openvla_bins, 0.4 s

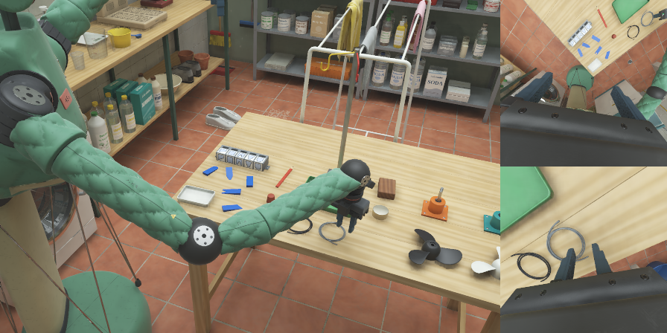R 304 189 1441, -1 81 59, 77 38 -52, 32. L -101 -494 1386, -1 81 59, 23 57 -79, 110. Camera 1850, 1 -81 -59

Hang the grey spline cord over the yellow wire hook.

126 148 144 128 128 128 73 128 128 128 128 128 128 255
